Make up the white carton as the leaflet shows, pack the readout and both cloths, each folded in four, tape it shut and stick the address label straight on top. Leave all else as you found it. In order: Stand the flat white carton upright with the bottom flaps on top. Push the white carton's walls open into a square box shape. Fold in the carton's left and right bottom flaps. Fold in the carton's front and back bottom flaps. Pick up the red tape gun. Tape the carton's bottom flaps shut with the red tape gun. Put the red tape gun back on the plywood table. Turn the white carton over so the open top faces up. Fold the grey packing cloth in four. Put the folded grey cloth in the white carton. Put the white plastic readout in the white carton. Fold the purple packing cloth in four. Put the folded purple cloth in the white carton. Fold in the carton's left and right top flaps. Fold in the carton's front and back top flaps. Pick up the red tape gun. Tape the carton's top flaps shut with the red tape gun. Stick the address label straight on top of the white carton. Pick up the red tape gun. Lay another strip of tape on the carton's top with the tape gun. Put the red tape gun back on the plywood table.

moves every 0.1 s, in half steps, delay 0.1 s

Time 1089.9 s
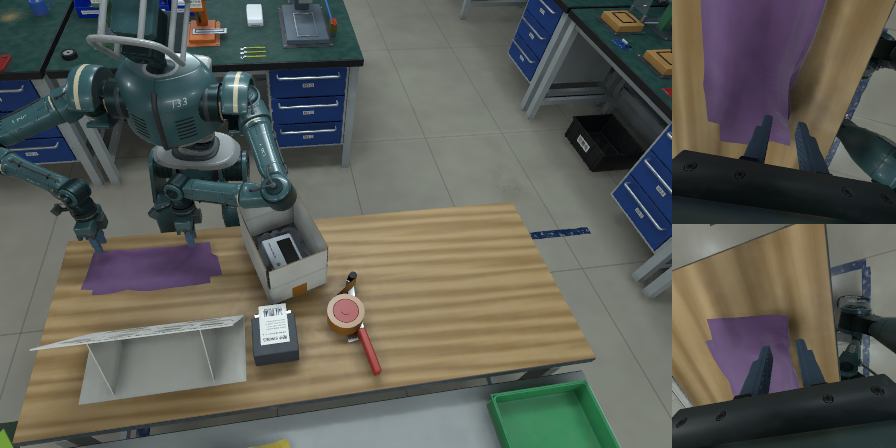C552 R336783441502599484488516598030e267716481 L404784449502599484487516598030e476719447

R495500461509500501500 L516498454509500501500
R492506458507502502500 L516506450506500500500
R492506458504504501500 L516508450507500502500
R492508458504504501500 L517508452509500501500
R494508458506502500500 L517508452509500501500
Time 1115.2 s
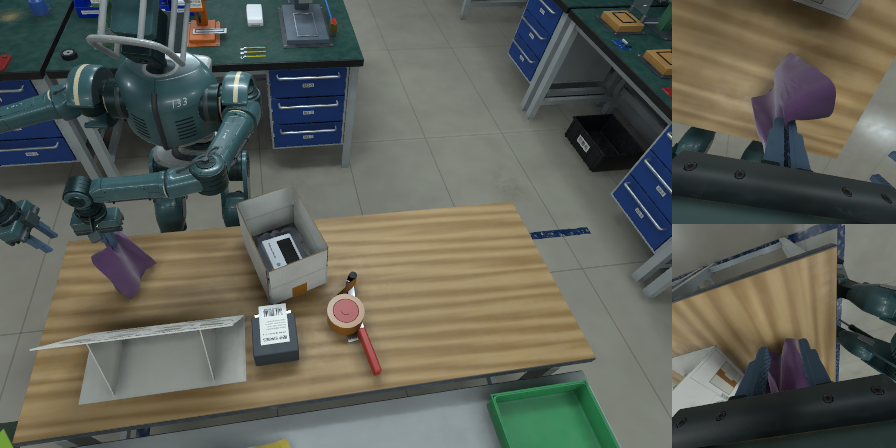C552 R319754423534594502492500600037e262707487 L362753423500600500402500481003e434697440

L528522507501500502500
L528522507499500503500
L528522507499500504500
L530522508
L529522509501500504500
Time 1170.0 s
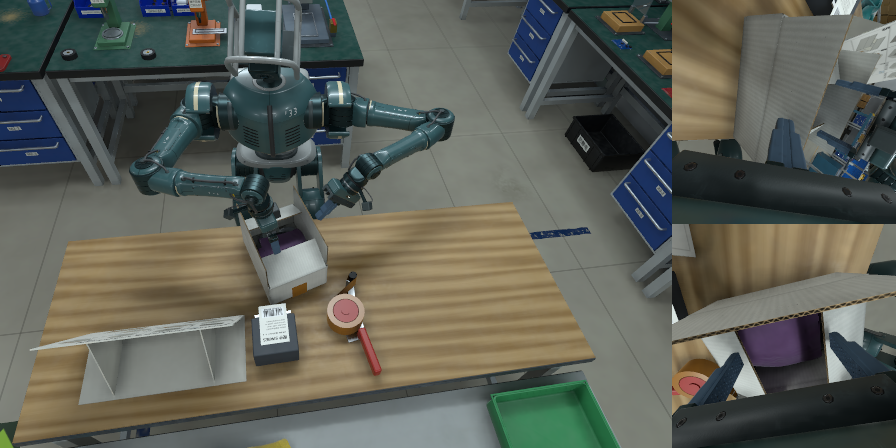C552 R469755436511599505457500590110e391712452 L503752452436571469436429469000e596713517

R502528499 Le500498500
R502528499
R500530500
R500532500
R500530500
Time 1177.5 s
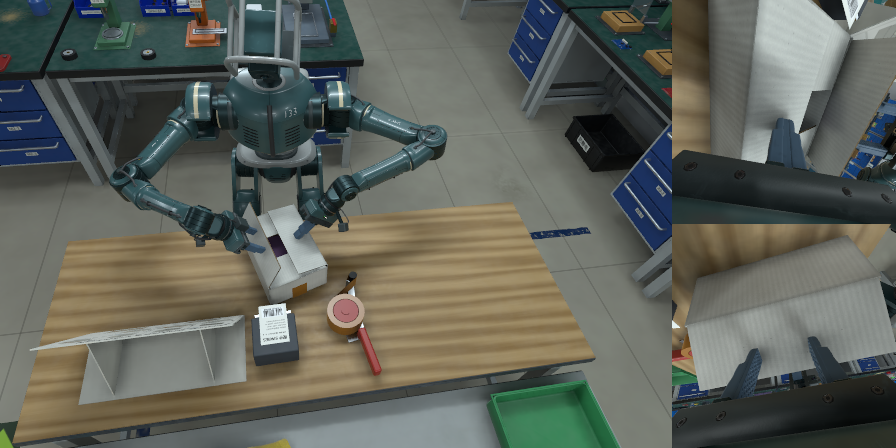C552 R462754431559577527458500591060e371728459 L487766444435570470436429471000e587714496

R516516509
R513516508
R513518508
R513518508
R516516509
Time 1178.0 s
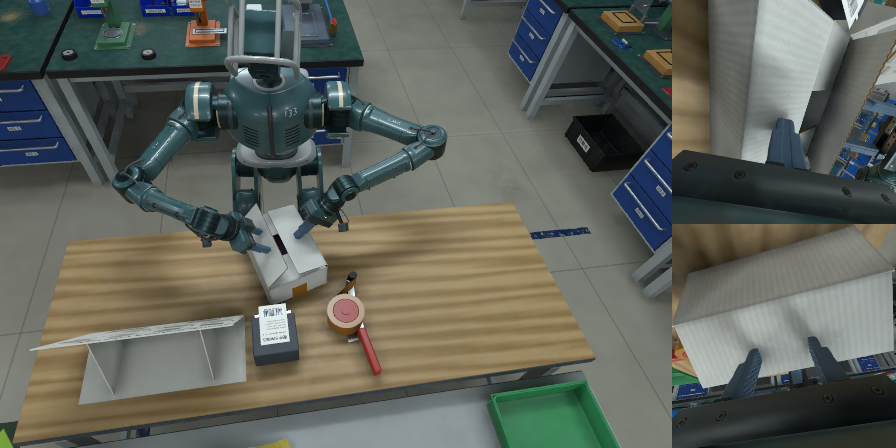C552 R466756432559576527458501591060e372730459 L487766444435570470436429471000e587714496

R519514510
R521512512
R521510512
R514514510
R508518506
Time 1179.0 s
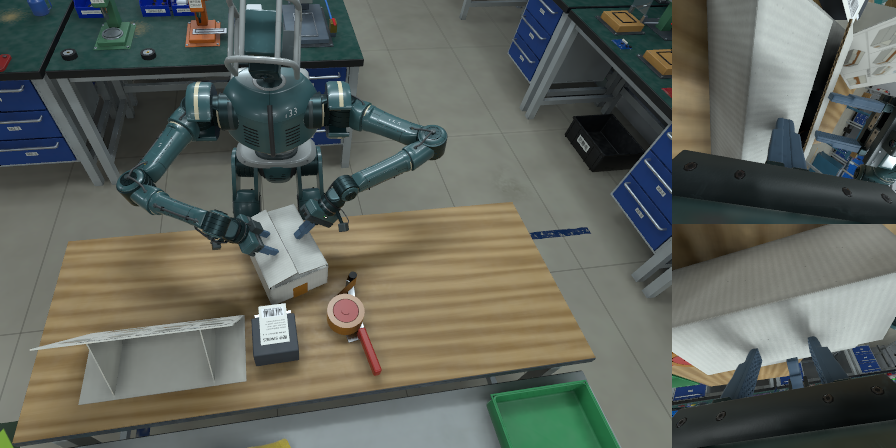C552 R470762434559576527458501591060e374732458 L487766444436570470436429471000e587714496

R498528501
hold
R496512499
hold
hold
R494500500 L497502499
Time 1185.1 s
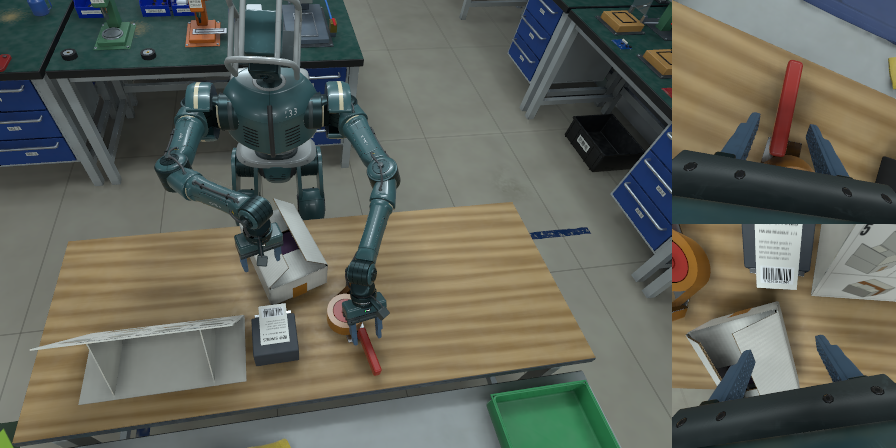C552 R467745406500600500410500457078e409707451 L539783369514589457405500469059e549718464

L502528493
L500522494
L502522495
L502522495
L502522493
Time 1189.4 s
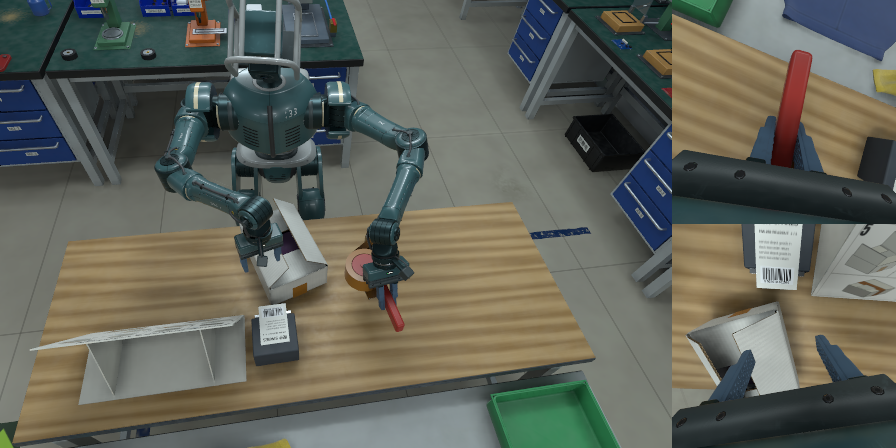C552 R467745406500600500410500457078e409707451 L550755381513588454404499471022e568701477

L463468485473520503500
L456456488467524507500e528494526
L449446493462528511500e533492533
L445436500458532513500e537496538
L442428510453534517500e543510544
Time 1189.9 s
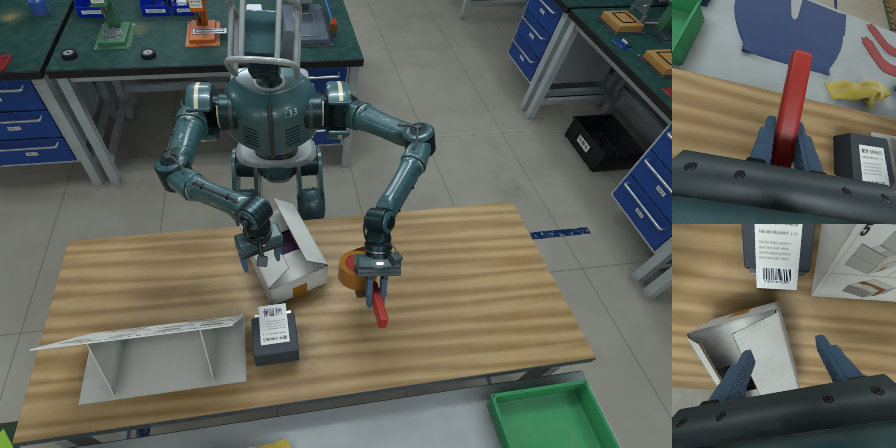C552 R467745406500600500410500457078e409707451 L540745377497570428401489493022e574700483

L438416522448536522500e543518544
L436410535449538529500e544532548
L436404548450538532500e541548545
L445412555457536530500
L455422554465532527500
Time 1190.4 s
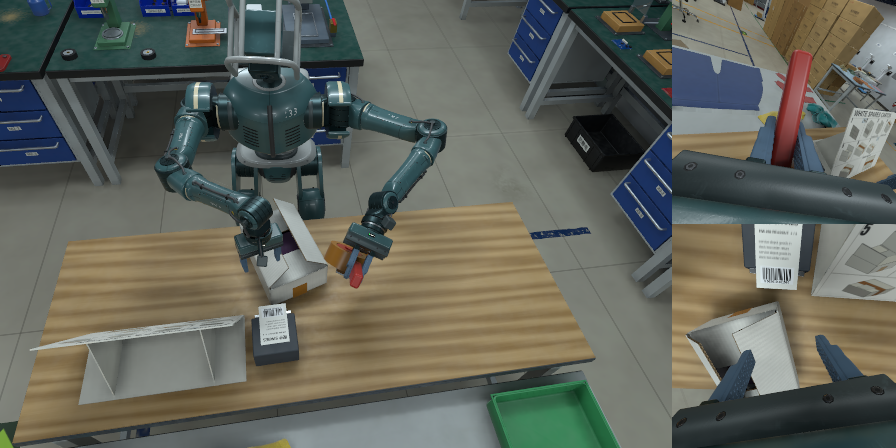C552 R467745406500600500410500457078e409707451 L523722384459524412410475535022e586708495

L464438549474524524500e516542522
L473450543481520519500e510534516
L479454541484518516500
L479446548483518519500
L478442557484518521500e507468521
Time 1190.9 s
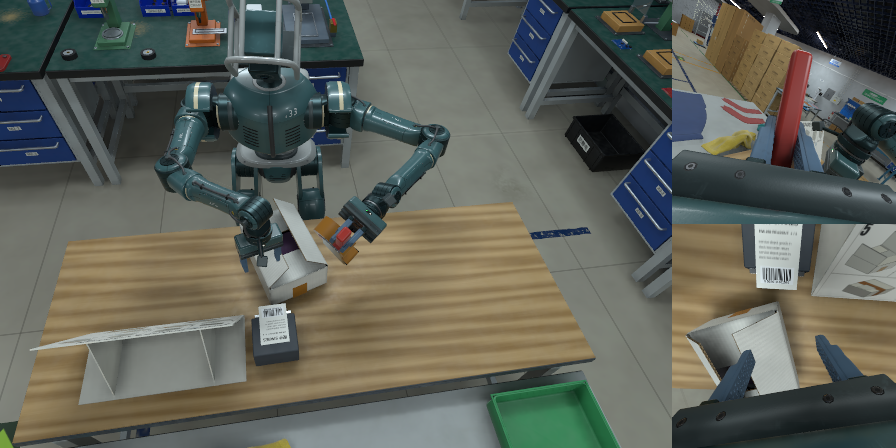C552 R467745406500600500410500457078e409707451 L514705397438492422427471561022e590715502

L476436570483522523500e509474525
L474426590481528526500e514484535
L476428600486528526500e513490536
L482440589488524521500
L488456568493518515500
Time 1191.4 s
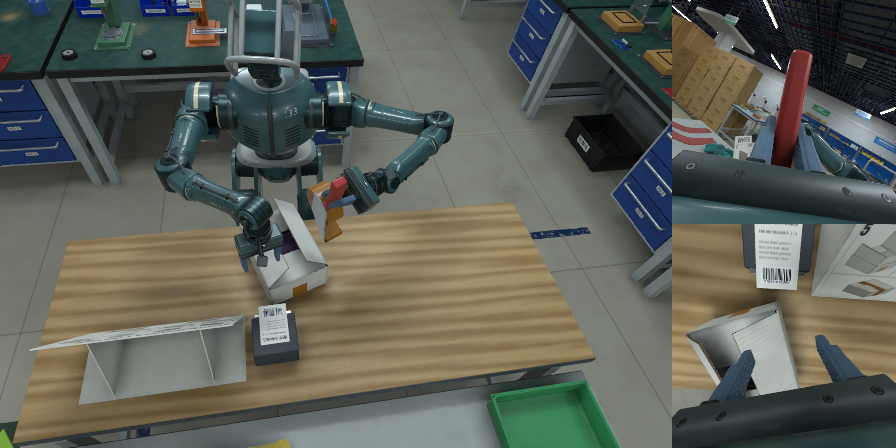C552 R467745406500600500410500457078e409707451 L508687418428465440449468580022e593709510

L493472545495512510500
L497486522
hold
L500498500
hold
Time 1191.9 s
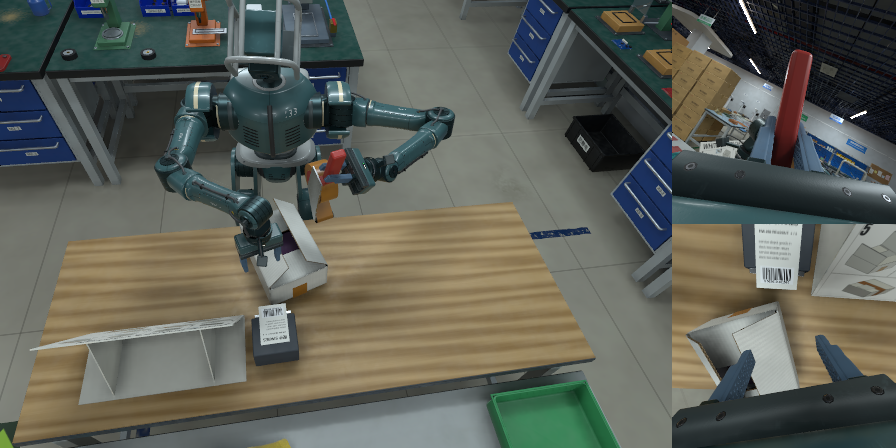C552 R467745406500600500410500457078e409707451 L506681429426457449459469586022e595710515

hold
B499501500
B495506500
B489514500
B484522500
B480527500
B478528500
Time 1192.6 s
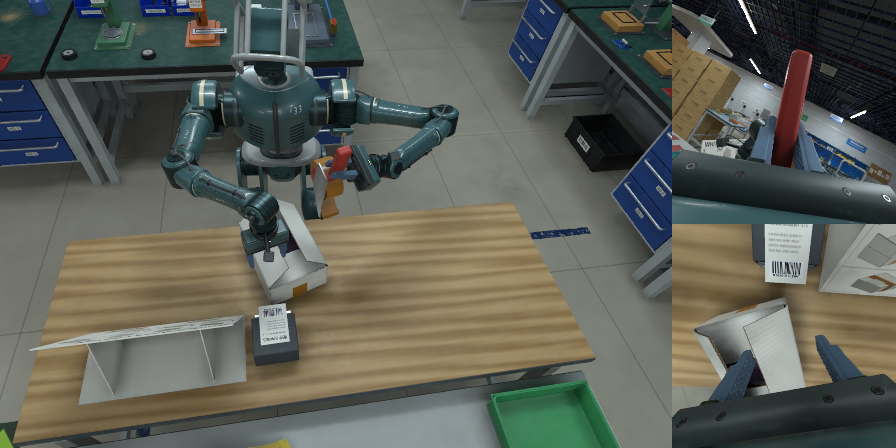C552 R472745411500600500410500457078e414707455 L511681433425457449459469586022e600710519

B479527500
B483522500
B489514499
hold
hold
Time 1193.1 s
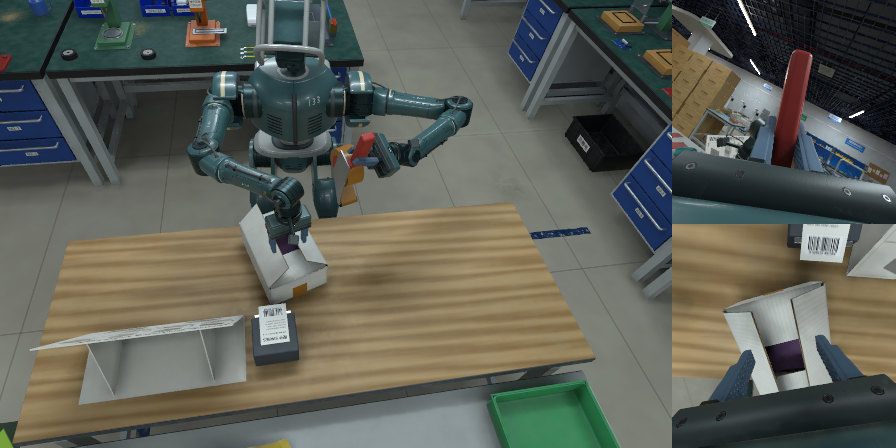C552 R485745422499600500410499457078e426707466 L524681445426457449459469586022e612710530

hold
hold
hold
hold
hold
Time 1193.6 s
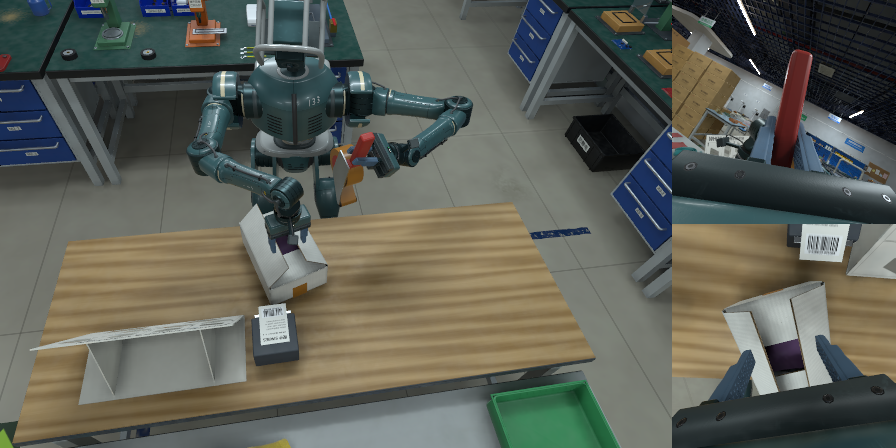C552 R484745422500600500410500457078e426707466 L523681444425457449459469586022e612710530

R503512501 L479504512497500499500
R503526503500498500500 L457508522495500498500
R503532503 L445512526493500498500
R505530502 L448510527492500496500
R506532504500498500500 L450510526492500496500
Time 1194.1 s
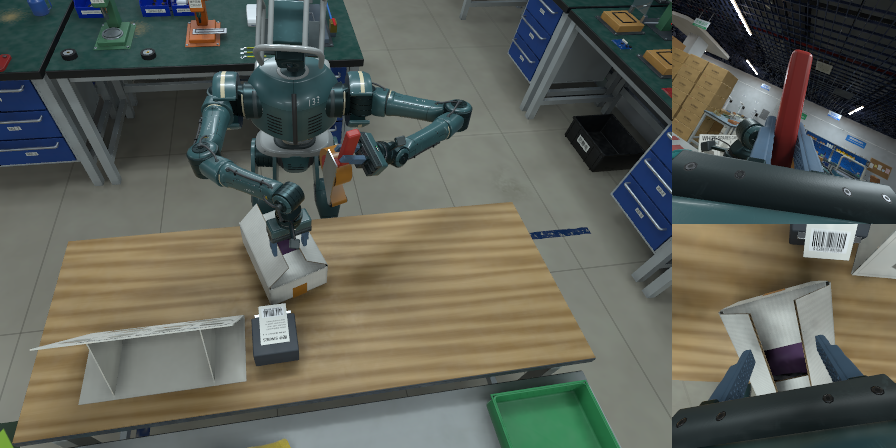C552 R485751422500600500410500457078e425710466 L514683449425456451459474587022e611711527

R506530504499498498477 L448510527492500496500
R503524503 L439514532490498495500e486494467
R501520502 L429516538490498495500e475488454
R500518500 L424516537490500495500e471486447
R500518500500500500488 L424518537489500493500e463482443
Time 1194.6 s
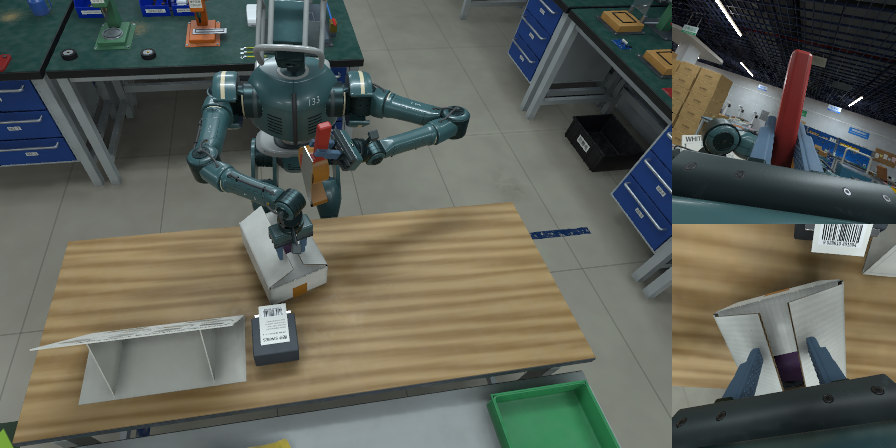C552 R486757423500600500410500456055e424714466 L497687458423455454457484589022e607711518

R498522501 L429520533490500495500
R498520501 L435520531492500496500
R498524501 L439520532494500496500
R498524501 L440520529494500496500
R498524501 L440520529494500496500
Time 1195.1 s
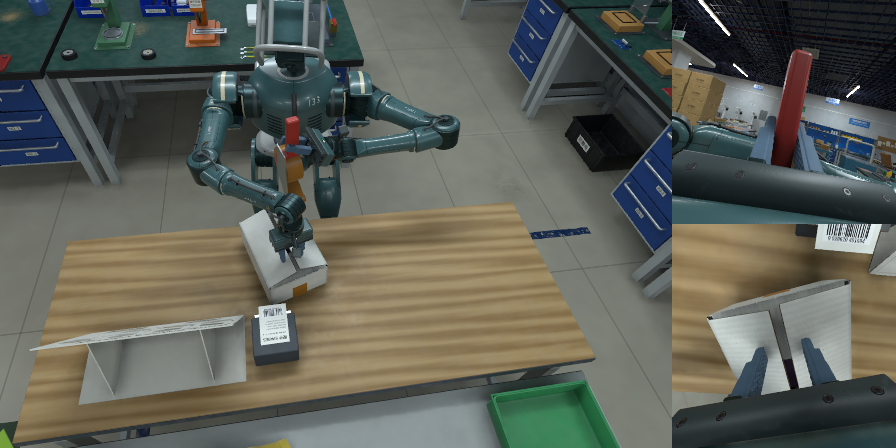C552 R486762423501600499410500456044e424716466 L478693467421455458456494590022e596708502

R498526501 L438520530494500496500e442490448
R498528501 L438522530492500496500e435494449
R498528501 L438522530493500498500e432502450
R498522501 L444534534495502498500e432514456
R500518500 L448546539e435526459
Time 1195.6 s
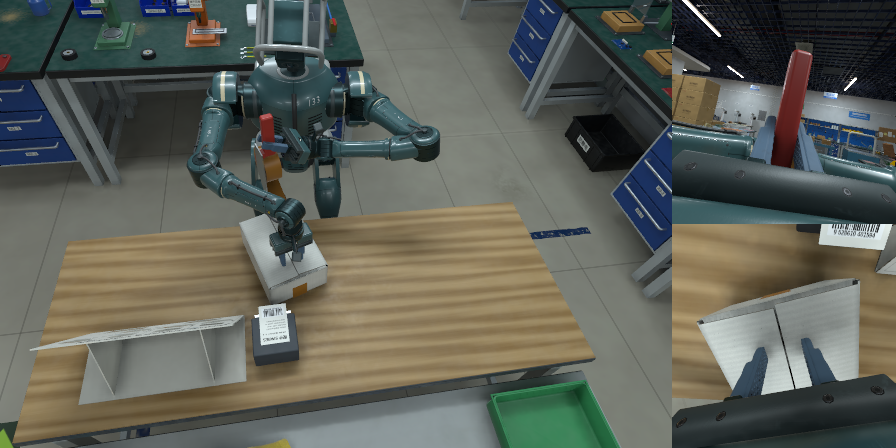C552 R486767423501600499410500456044e423719465 L461700475420454461456502590022e579707487

R500516500 L451550543497500499500e432538463
R500516500 L454548539497500497500e434536470
Re500502500 L472528523e456518484
Le488504496
hold
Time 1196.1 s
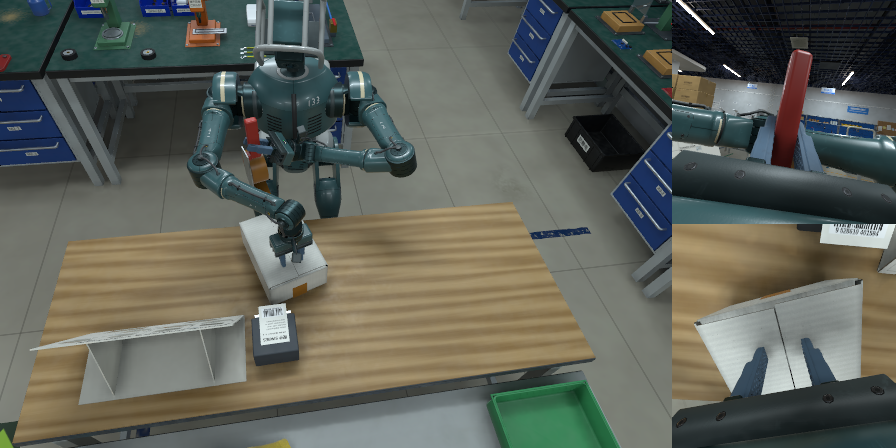C552 R486767423501600499410500456044e423719466 L450710485419455463456505590022e562715479

hold
hold
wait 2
L501500496
hold
hold
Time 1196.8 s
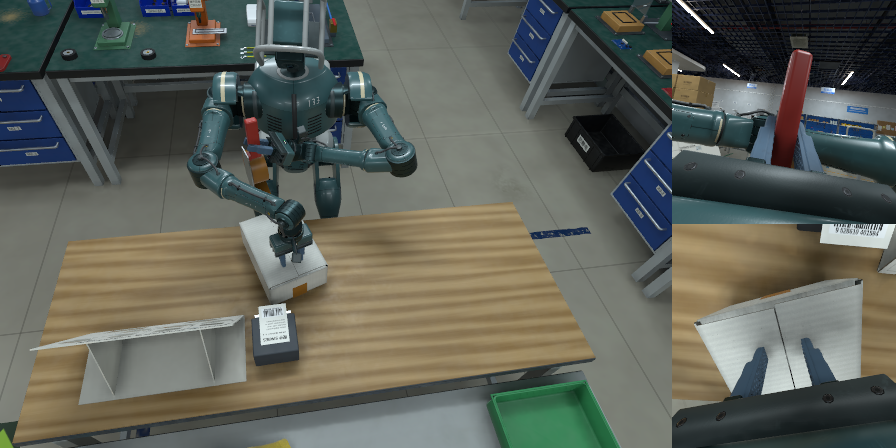C552 R486767423501600499410500456044e423720466 L450711484419455463456505590022e563715479

L501498497
hold
L499508498
L497526497
L496538495
L497540492e491526499
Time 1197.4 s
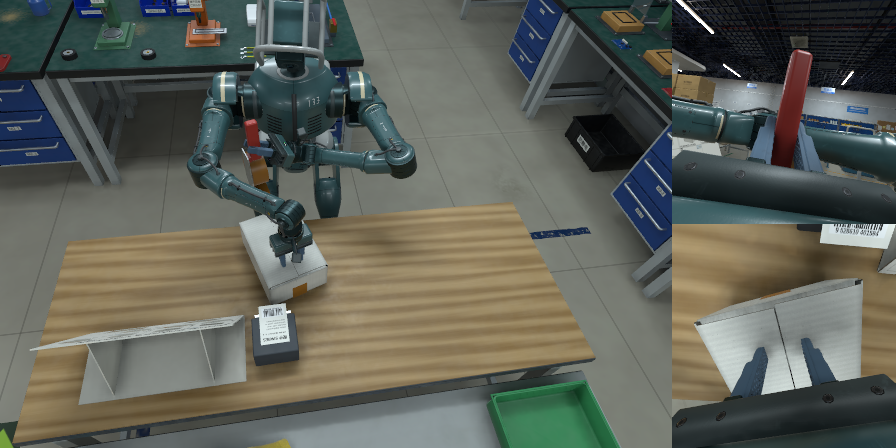C552 R486767423501600499410500456044e423720466 L450713484419455463456505590022e562718479

L497538492e489522500
L496540495500500500500e489526500
L496536495
L501528496
L502522495
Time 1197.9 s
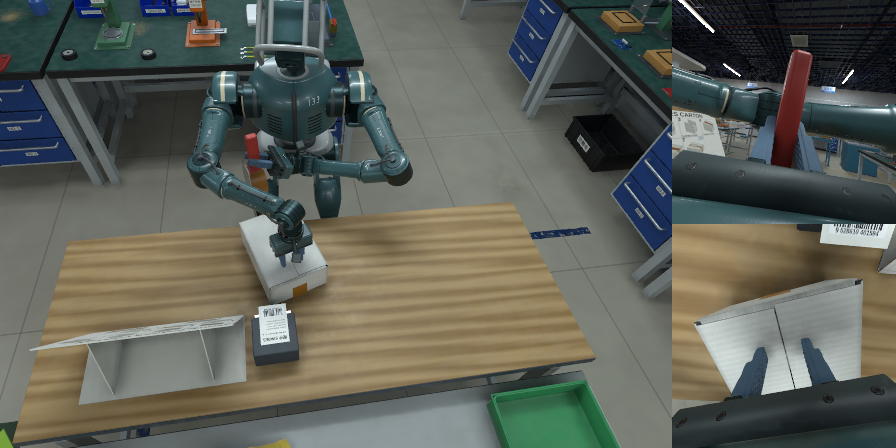C552 R486767423501600499410500456044e423719466 L449724483419455463456505590022e560725478

L502520495
L501516496
hold
hold
hold
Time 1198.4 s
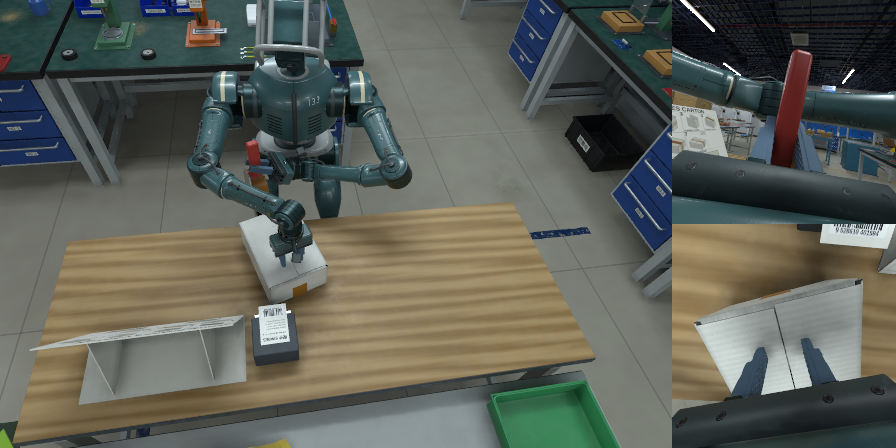C552 R486767423501600499410500456044e423719466 L450729482419455463456505590022e561728479

L504498492
L506498487
L507498485
L505498485
hold
L502500493
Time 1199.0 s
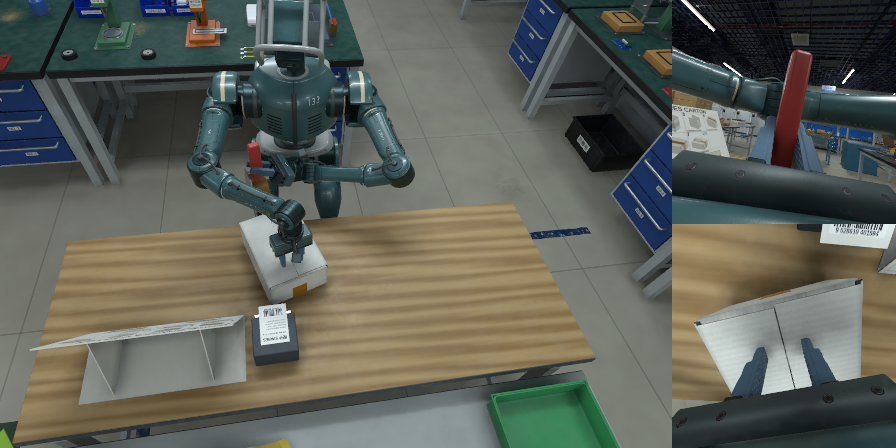C552 R486767423501600499410500456044e423719466 L451729480419455463456505590022e563727479

hold
L501500497
hold
L502498495
L504498492
L502492493e497484499
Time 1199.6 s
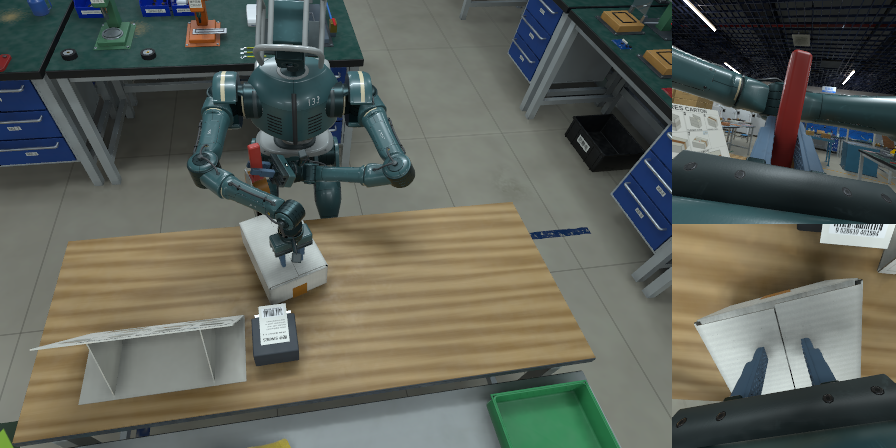C552 R486767423501600499410500456044e423719466 L451729479419455462456504590022e563728479

L501486496
L501482497
L501480496
L501480496
L501480497
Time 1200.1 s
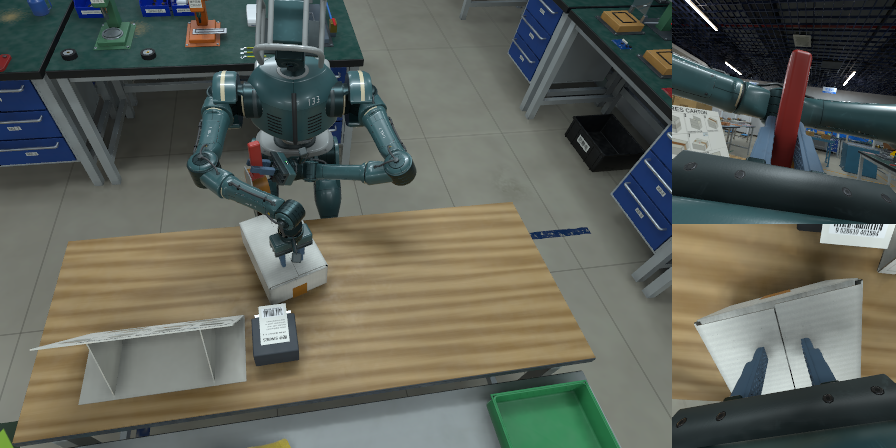C552 R486767423501600499410500456044e423719466 L451726478419455462456503590022e563725479

L501480497
L499482498
L499488498
hold
hold
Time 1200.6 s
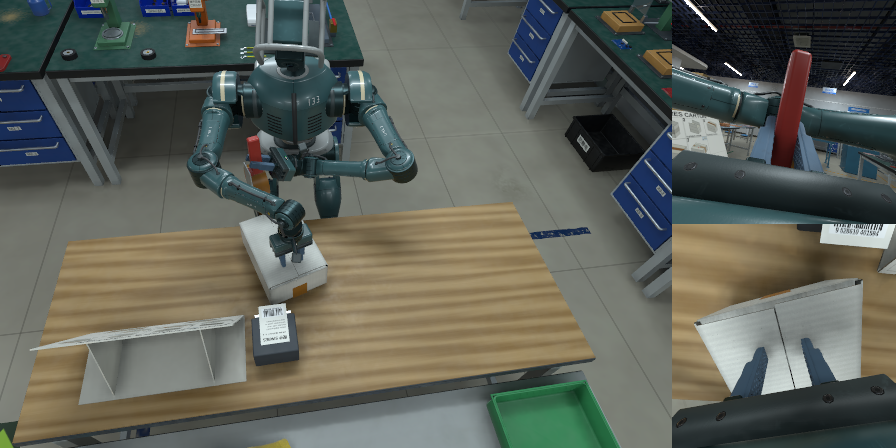C552 R486767423501600499410500456044e423719466 L451721479419455462456503590022e564722479

hold
L501490497
L501482497
L499478498
L499480496
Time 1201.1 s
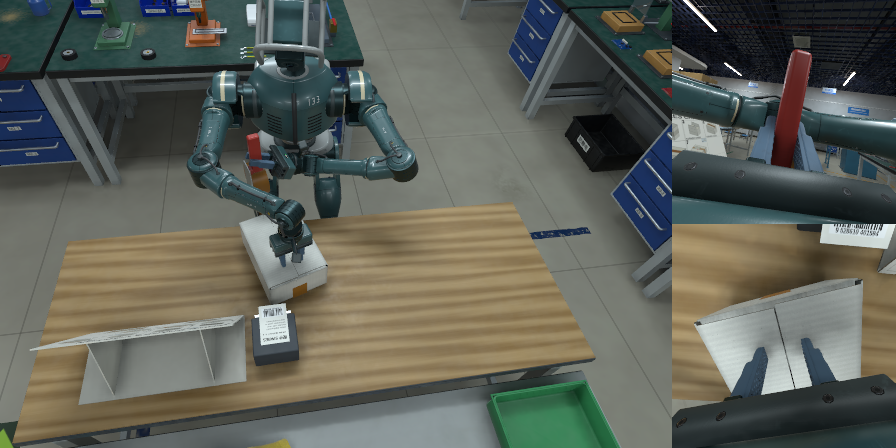C552 R486767423501600499410500456044e423719466 L451719479419455462456503590022e564721479

L501480496496500499500e502478499
L502480495
L504482492
L505484490
L506490487494500496500
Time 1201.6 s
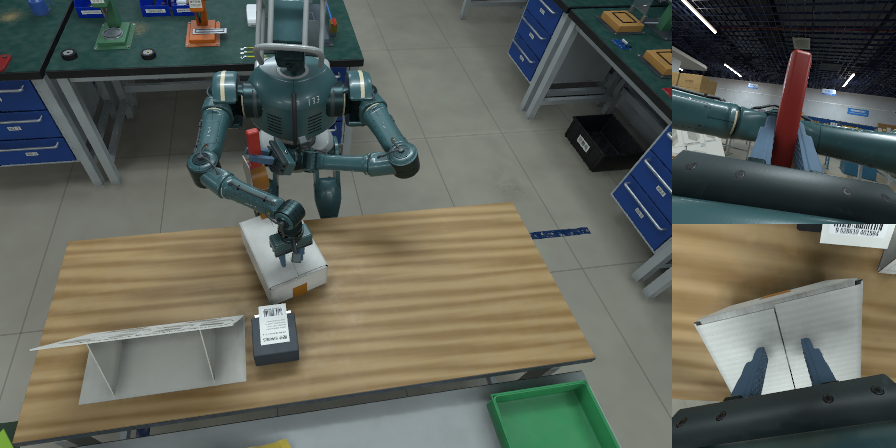C552 R486767423501600499410500456044e423719466 L452714478419454462456503590022e565717479

L505498485494500496500
L509502482492498496500
L509506478490498495500
hold
hold
